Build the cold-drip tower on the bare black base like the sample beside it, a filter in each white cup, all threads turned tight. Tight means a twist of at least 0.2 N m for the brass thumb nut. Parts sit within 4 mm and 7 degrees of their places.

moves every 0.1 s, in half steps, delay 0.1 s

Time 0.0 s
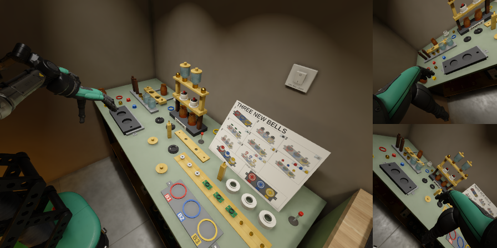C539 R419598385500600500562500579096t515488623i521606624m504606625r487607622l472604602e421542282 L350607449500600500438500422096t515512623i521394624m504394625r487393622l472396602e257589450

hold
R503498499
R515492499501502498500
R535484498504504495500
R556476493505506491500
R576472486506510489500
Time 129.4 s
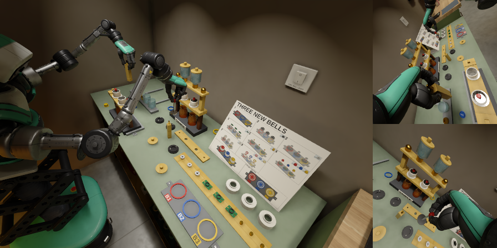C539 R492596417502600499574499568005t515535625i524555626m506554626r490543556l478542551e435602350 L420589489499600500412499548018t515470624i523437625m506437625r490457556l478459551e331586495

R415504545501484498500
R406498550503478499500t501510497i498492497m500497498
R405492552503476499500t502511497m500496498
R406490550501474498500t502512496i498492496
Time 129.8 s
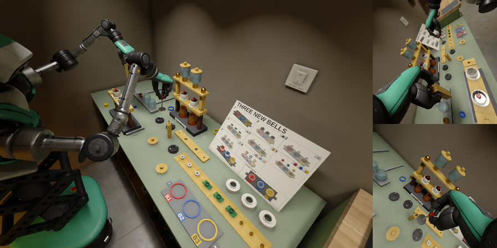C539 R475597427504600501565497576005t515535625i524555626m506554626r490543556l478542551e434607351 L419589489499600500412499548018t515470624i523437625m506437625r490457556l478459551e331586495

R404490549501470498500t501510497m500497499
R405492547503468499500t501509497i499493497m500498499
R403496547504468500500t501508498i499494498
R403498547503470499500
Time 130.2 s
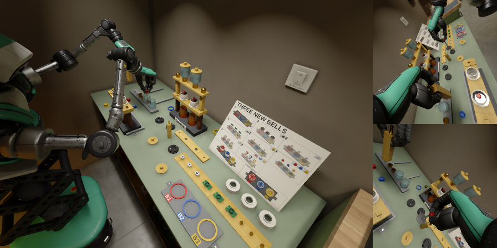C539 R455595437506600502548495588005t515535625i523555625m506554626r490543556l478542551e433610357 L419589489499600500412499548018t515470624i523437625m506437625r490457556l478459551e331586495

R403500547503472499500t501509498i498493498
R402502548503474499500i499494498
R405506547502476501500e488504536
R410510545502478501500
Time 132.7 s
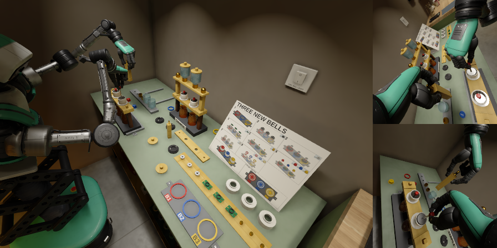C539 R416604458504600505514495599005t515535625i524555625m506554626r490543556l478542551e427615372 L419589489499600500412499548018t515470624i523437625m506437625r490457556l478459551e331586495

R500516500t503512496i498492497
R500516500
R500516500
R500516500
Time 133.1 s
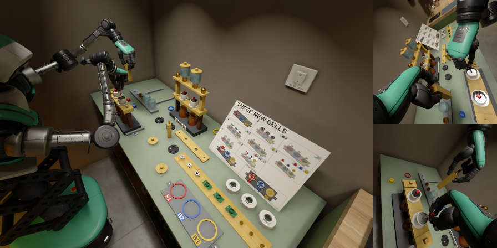C539 R416606457504600505514495599004t516535625i524555625m507554626r490543556l478542551e427617371 L419589489499600500412499548018t515470624i523437625m506437625r490457556l478459551e331586495

R500516500
R500516500
R500516500
R501516498
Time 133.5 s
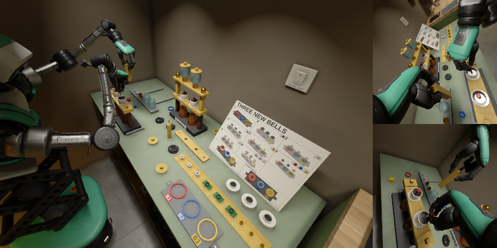C539 R416609457504600505514495599004t516535624i524555625m507554626r490543556l478542551e427619370 L419589489499600500412499548018t515470624i523437625m506437625r490457556l478459551e331586495

R501516498
R501514498
R500514500
R500516500
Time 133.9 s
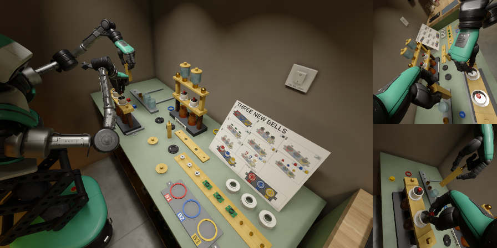C539 R416611457504600505514495599004t516535624i524555625m507554626r490543556l478542551e427620369 L419589489499600500412499548018t515470624i523437625m506437625r490457556l478459551e331586495

R500516500
R500516500
R500516500
R500516500
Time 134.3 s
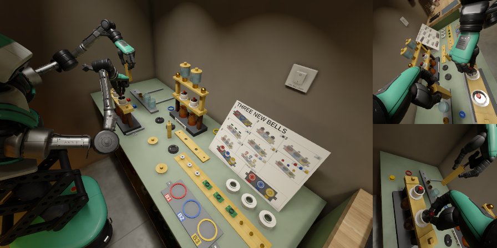C539 R416614457504600505514495599004t516535624i524555625m507554626r490543556l478542551e427622368 L419589489499600500412499548018t515470624i523437625m506437625r490457556l478459551e331586495

R500516500 Li499506498m500505499
R501516498
R501514498
hold
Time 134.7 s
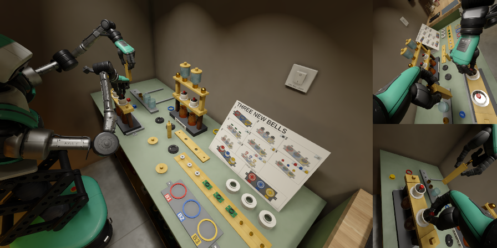C539 R416616457504600505514495599004t516535624i524555625m507554626r490543556l478542551e426623367 L419589489499600500412499548017t515470624i523437625m507437626r490457556l478459551e331586495

R500506500
hold
hold
R500498500
hold
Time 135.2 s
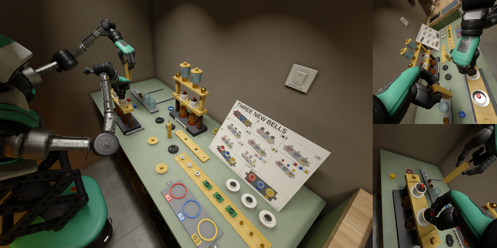C539 R416617457504600505514495599004t516535624i524555625m507554626r490543556l478542551e426624367 L419589489499600500412499548017t515470624i523437625m507437626r490457556l478459551e331586495

R500500500
hold
Rt501507498i498495498m500498499
R500502500t500501500i500499500m500499500
R500504500500502500500t500499500i500501500m500501500
Rt500499500i500502500m500502500
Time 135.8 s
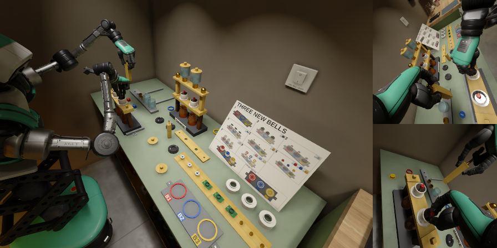C539 R416617457504600505514495599006t516534625i524556626m507554626r490543556l478542551e426623367 L419589489499600500412499548017t515470624i523437625m507437626r490457556l478459551e331586495

R500498500t500498500i500502500m500503500
R500484500500498500500t500498500i500503500m500503500
R506474496500500500500t500493500i500508500m500510500r500498502l500499502
R519476490500506500500i500508500m500510500r500497504l500499503
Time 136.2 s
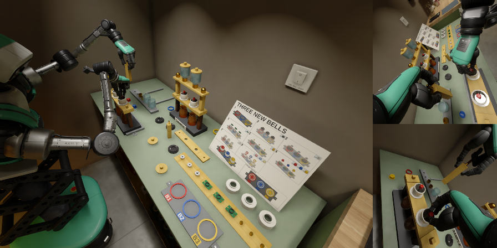C539 R417615457503600505514495599011t515532625i524559626m507558626r490543556l478542551e426623367 L419589489499600500412499548017t515470624i523437625m507437626r490457556l478459551e331586495

R541486481500514500500t500499500i500502500m500504500r500498507l501498506
R567498470498522499500t500497500i500504500m500505500l500499504
R585508462497528501500t500492500i499508500m500508500r500500504
R588514461499532502500t499492499m500508499r500500502l500500502
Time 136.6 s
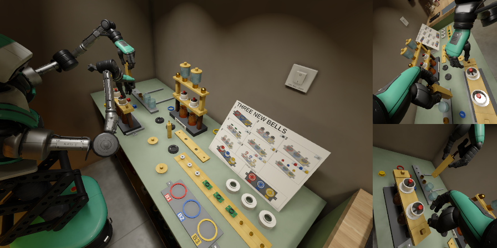C539 R427613452504600503526496597024t516527625i524565626m507566626r490541563l478540556e428621365 L419589489499600500412499548017t515470624i523437625m507437626r490457556l478459551e331586495

R583514463500536500500r500500502
R576516469498536499500r500500502
R570516473498536499500l500500502 Lt502490497m499506497
R568516474497536501500
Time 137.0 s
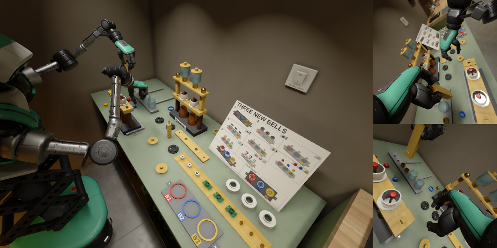C539 R445616445504600502550496587038t515520624i523573626m507573625r490540565l478540558e430622357 L419589489499600500412499548017t515470624i523437625m507437626r490457556l478459551e331586495

R566518474497536501500
R565518475500534500500l501500501
R565522475500534500500
R568524474500536500500
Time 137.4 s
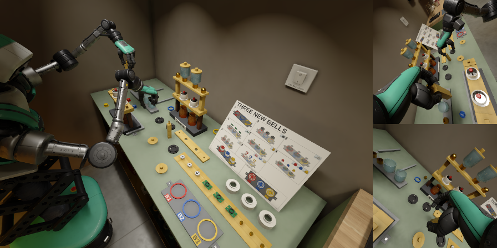C539 R459620440503600501570497571038t515520624i523573626m507573625r490540566l479539560e430622353 L419589489499600500412499548018t515470624i523438625m506438625r490457556l478459551e331586495

R571528476497536501500
R578534476497536501500
R579542479500534500500 Lt500489497m500504498
R569552481500528500500
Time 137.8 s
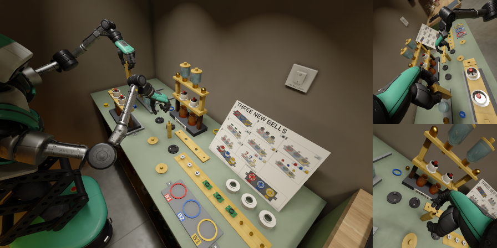C539 R475627434502600499586499550038t515520624i523573626m507573625r490540566l479539560e430622352 L419589489499600500412499548018t515470624i523438625m506438625r490457556l478459551e331586495

R551556485500522500500
R529550492501516498500
R512536496499510497500e497508492
R503516499
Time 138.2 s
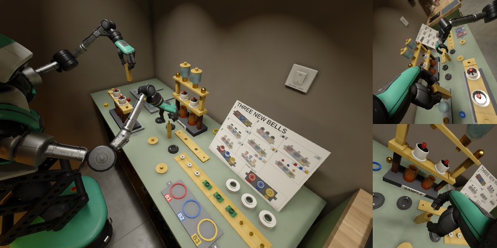C539 R485638432501600499593499537038t515520624i523573626m507573625r490540566l479539560e429625351 L419589489499600500412499548018t515470624i523438625m506438625r490457556l478459551e331586495

hold
hold
hold
R498518499t500504500i500494499m500496500
R497536501502500501500m500495500
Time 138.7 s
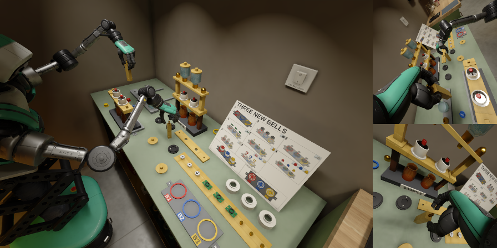C539 R485639431502600499593499536038t515520624i523573626m507573625r490540566l479539560e429625351 L419589489499600500412499548018t515470624i523438625m506438625r490457556l478459551e331586495

R497544501i500494500
R497538501t500503500i500496500m500495500
R497524501i500496500m500495500
R498508499t500503500i500495500m500495500
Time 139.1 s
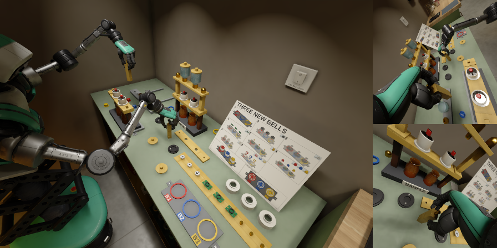C539 R485647432502600499593499536028t515524624i523566625m507568625r490540566l479539560e428628349 L419589489499600500412499548018t515470624i523438625m506438625r490457556l478459551e331586495

Rt500503500m500495500
Rt500503500i500496500m500495500
R500498500t500503500i500495500m500495500
Rt500500501i500499500m500499500
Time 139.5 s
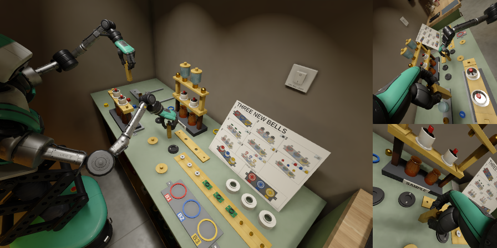C539 R484648432502600499593499536020t515526624i523562625m507562625r490540566l479539560e427629349 L419589489499600500412499548018t515470624i523438625m506438625r490457556l478459551e331586495

Rt501505499i500499499m499499499l500500499
Rt501510497i500498498m499497498r500500497l500500497
Rt501513497i499496499m499496498
Rt501510498i499495499m500495498r500500497
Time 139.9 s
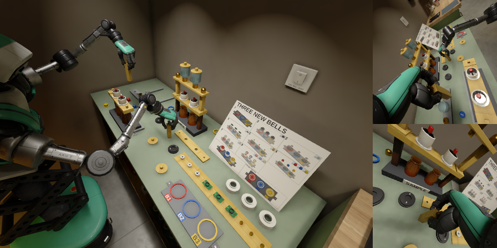C539 R485648432502600499593499536018t515528624i524561625m506561625r490540564l479540558e428629349 L419589489499600500412499548018t515470624i523438625m506438625r490457556l478459551e331586495

Rt500510498i499493499m500494498r500500497l501501498
Ri499493498l501501498
Rr500500497l501501498
Rt501511497r500500497l500500498
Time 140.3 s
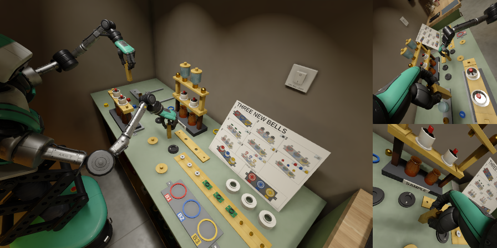C539 R484648432502600499593499536018t515528624i524560626m506561625r490540561l479540555e428629349 L419589489499600500412499548018t515470624i523438625m506438625r490457556l478459551e331586495

hold
Rr500501497l500500498
hold
Rl500501498
R498486499500496500500
R498468499500492500500r499501499
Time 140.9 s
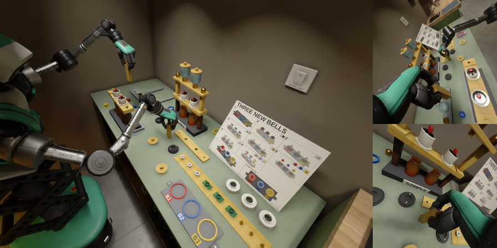C539 R485648432502600499593499536017t515528624i523560625m506560625r490541557l479541552e428629349 L419589489499600500412499548018t515470624i523438625m506438625r490457556l478459551e331586495

R497442497500484500500
R495418496500474500500
R489406494500466500500
R480408490500464500500
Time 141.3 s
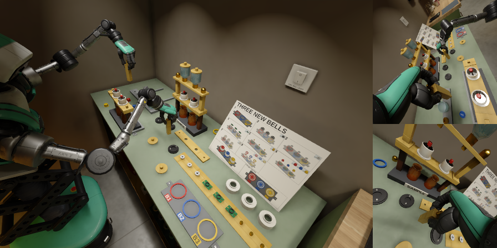C539 R484637431502600499588499547017t515528624i523560625m506560625r490542556l478541552e429625349 L419589489499600500412499548018t515470624i523438625m506438625r490457556l478459551e331586495

R472420485500464500500
R464434478499464502500
R455450472499462502500e506486468
R447468469500462500500
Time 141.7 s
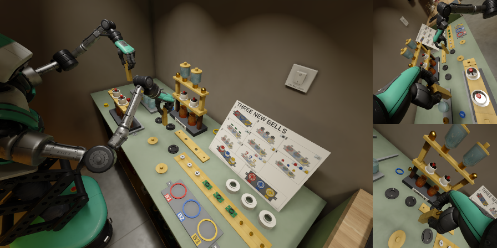C539 R478620428502600499573499568017t515528624i523560625m506560625r490542556l478541552e432619347 L419589489499600500412499548018t515470624i523438625m506438625r490457556l478459551e331586495

R442478472500464500500
R443480474499464502500
R446478478499462502500
R450476481501462503500
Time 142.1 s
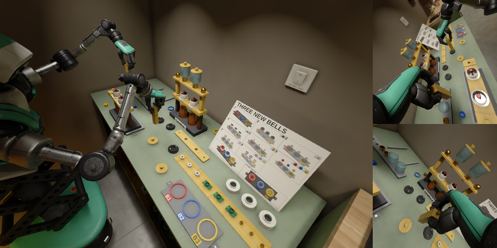C539 R467615422502600500552499585017t515528624i523560625m506560625r490542556l478541552e432619339 L419589489499600500412499548018t515470624i523438625m506438625r490457556l478459551e331586495

R451474483499464502500
R452472486499464502500
R451468488500464500500
R453466489500462500500
